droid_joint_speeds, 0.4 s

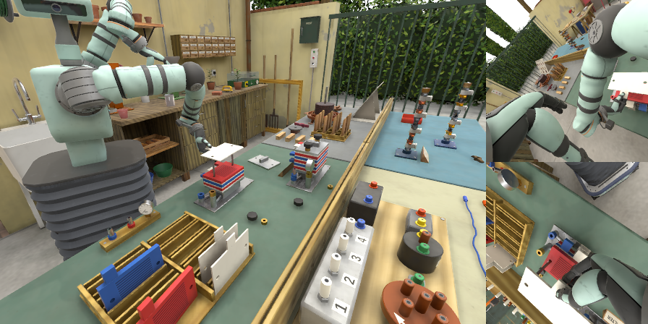R joints 98 21 -116 94 -141 129 123, 402 -189 186, 19 -98 5, -3 -6 -100, 0, tips 12 34 104, 17 46 105, 3 46 105. L joints 146 38 -86 120 -104 96 -97, 283 -46 452, -1 1 -100, -100 -3 1, 81, tips 13 10 103, 18 -89 104, 3 -90 105. Torso joints 318. Base. Camera 106 -1010 537, 43 79 -44, 87 -49 -3

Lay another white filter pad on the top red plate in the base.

[-0.11, -0.04, -0.02, -0.08, -0.02, -0.07, 0.01, 1.00, 0.000, 0.000, 0.000, 0.000, 0.000, 0.000, 0.000, 0.000, 0.000, 0.00, 0.00, 0.00, 0.00, 0.00, 0.00, 0.00, 0.00, 0.000, 0.000, 0.000, 0.000, 0.000, 0.000, 0.000, 0.000, 0.000, 0.000, 0.000, 0.000, 0.000]
